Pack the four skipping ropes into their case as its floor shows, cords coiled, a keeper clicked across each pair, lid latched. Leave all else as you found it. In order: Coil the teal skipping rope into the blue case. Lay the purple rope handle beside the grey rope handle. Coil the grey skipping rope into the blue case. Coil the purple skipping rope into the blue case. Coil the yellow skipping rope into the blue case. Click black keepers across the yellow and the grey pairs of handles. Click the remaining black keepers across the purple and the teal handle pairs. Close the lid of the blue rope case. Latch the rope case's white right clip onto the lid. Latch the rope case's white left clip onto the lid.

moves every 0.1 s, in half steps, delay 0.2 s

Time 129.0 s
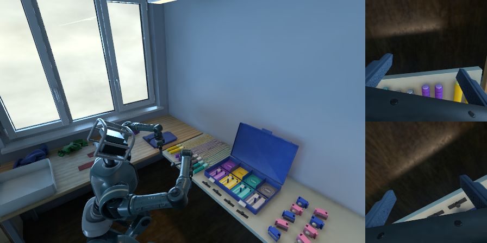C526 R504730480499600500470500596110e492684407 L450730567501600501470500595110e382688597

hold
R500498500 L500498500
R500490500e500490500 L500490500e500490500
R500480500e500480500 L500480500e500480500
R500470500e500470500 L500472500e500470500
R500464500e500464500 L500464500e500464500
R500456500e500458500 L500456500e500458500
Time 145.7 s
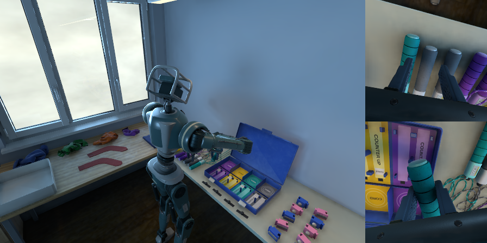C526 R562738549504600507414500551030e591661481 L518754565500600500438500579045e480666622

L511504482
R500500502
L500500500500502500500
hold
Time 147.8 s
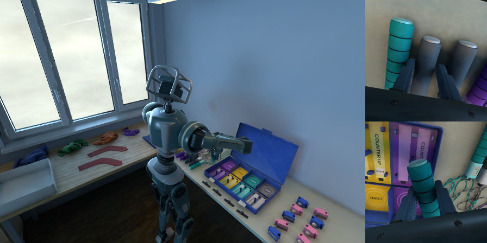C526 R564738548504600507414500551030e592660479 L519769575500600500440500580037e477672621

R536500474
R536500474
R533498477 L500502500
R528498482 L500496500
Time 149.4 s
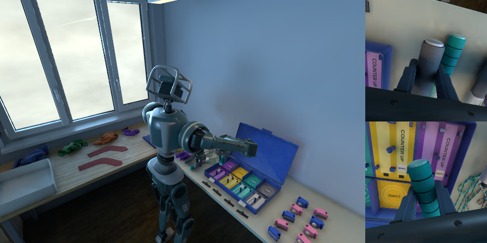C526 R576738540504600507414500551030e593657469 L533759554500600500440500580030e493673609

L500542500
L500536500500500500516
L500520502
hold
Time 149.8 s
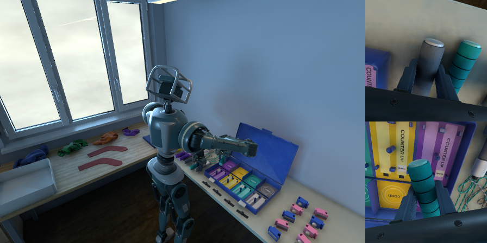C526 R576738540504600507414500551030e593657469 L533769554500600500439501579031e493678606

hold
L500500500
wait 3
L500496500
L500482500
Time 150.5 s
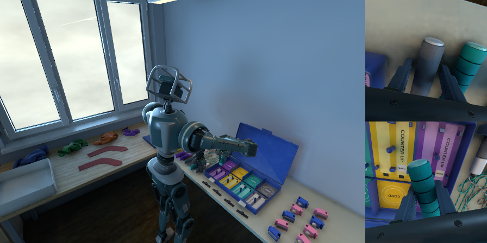C526 R576738540504600507414500551030e593657469 L533770554500600500439501579046e493678606

L500464500
L496446503e503466522
L490434512500502500500
L472446529
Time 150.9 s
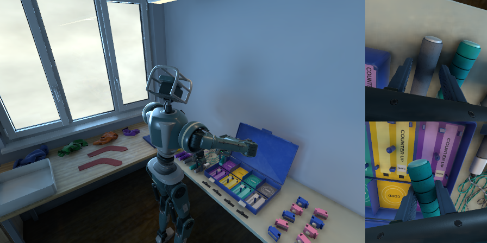C526 R576738540504600507414500551030e593657469 L533763554501600500439501579046e493674609

L456466545500504500500
L456482543
L468490529500504502500
L484496515500502502500
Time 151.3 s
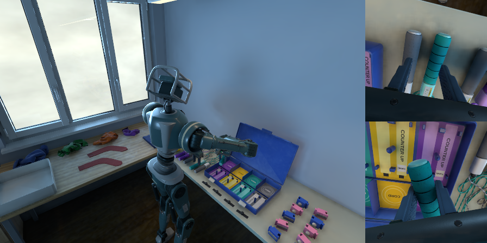C526 R576738540504600507414500551030e593657469 L525754562501600500441501581046e485668618

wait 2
L500500500
L500502500
L500516500e505504495
L500532500e507512491
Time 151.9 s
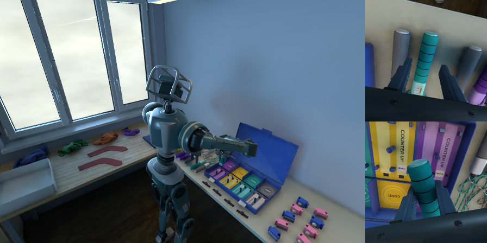C526 R576738540504600507414500551030e593657469 L523754564500600500442500581046e484667620

L500542500
L500546500
L500544500
L500538500
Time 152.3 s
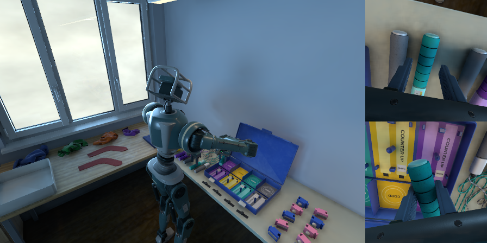C526 R576738540504600507414500551030e593657469 L523761564500600500442500581046e484671617

L500534500
L500528500502500500460
L500516500502500500460
L500506500500500500460
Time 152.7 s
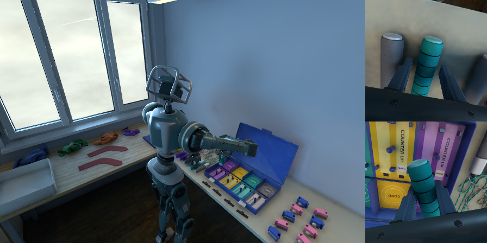C526 R576738540504600507414500551030e593657469 L523769564500600500442500581045e484675615

hold
hold
hold
hold
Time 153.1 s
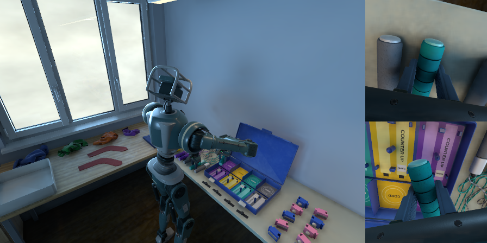C526 R576738540504600507414500551030e593657469 L524770564500600500442500581030e484676615

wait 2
L500498500
R500496502 L500494500
R500478510504500497500 L500476500
R497454523507500495500 L501454504500502500500e502468516
R498422537511500492500 L509436521500508500500e500450526
R497396549515500492500 L519426544502514498500e491442534
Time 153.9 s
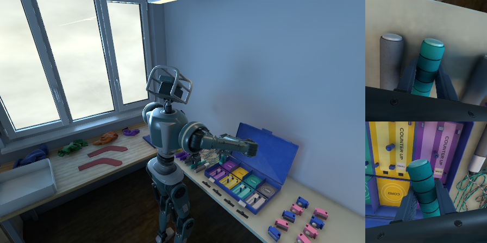C526 R576733542506599510414500551030e594655469 L524765564500600500442500581030e484673616

R496378555519500489500 L527420573501520496500e478430542
R496372555521500489500 L534420592503528493500e470424543
R497368549521500489500 L539416593503532493500e467424537
R502366540520500487500 L538408587503530491500e462426532
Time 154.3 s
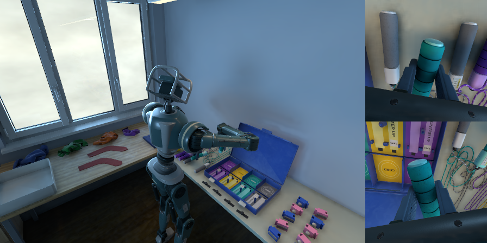C526 R575708553513597523414500551030e595645472 L529748579504600501455500589030e480658625

R505362532522502486500 L536396575506522487500
R508362523524502486500 L534386564507512483500
R510362515522502486500 L530378548507506479500
R512358510522502484500e494442487 L528372538507504477500e451438514
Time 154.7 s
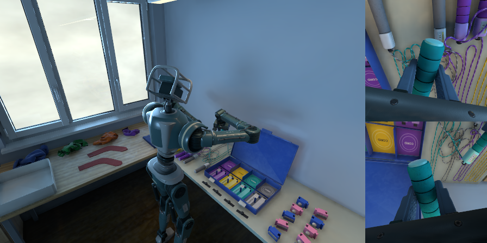C526 R576678561523590538414500552030e595634472 L536726595513599504471500596030e471643631

R511358508524502484500e492442485 L525370529507504477500e457438507
R511360508524502486500e490446485 L522370523507502479500e458444504
R513358508524502486500 L521368519507500477500e458450502
R515360506522502484500 L519368517506500475500e459452498
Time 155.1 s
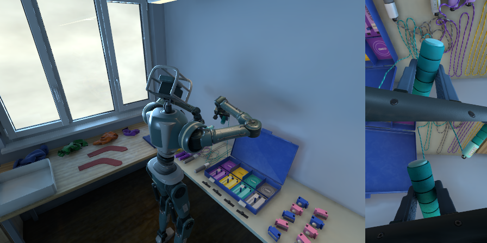C526 R579644563534577554415500553030e593622469 L542694602532594509473500596030e461630633

R517358505522502484500 L517364516508498474500
R517358505524504484500 L514364512508498474500
R519358505524504484500 L512364510508498474500
R521358503524504482500e480452501 L512364512506498475500e472462490
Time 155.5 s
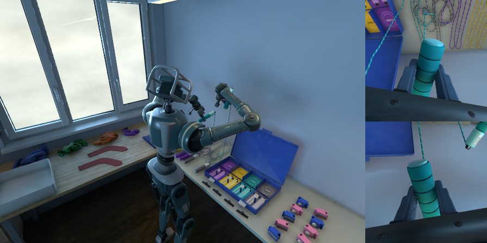C526 R583617564542565564416500555030e590612468 L545669605547587514473500596030e452620633

R523358503524506482500e478452501 L512366512506498475500e476462490
R524358500524506482500e477456506 L512364510508498474500e480464489
R530360495526504482500e478462503 L512362512508498474500e486466488
R536362486526506482500e482468499 L510362515508498474500e490468487
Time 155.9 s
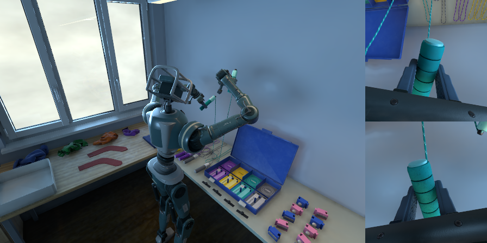C526 R588586565551547572418501558030e585601469 L547639608563576519471500596030e447612630

R546366473526506482500e483474493 L511362517508496474500e492468487
R552374460524508482500e486478486 L511364517508496474500e498466484
R564386444520512485500e485480482 L511362519508496472500e502466484
R570396431514516488500e483478482 L511362521510496472500e505466483
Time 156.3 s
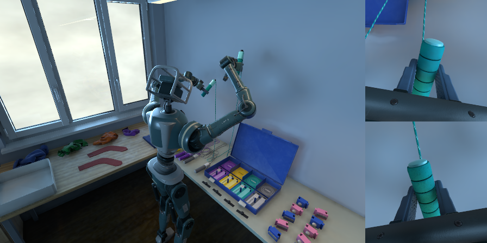C526 R597557559559527576421501562030e582595468 L549609611575562525469500595030e446605627

R577412419511516490500e485482480 L508362523510494472500e507468481
R582422413509516491500e488486477 L506362527510494472500e509466480
R587432406509516491500e490490477 L501364534512494472500e507470483
R584436404509516491500e491490479 L496366541512494472500e507474483
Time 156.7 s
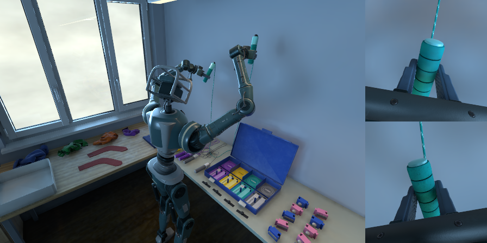C526 R614537543569516570429501570030e578591464 L551579616585543531466500594030e447598623

R579440409509516491500e488488486 L488372550510492472500e505476483
R574446416509514493500 L477378562510488476500e503476481
R557458437507510495500 L465388574509484480500e503476481
R538472458503508495500 L456398584508482485500e503476479
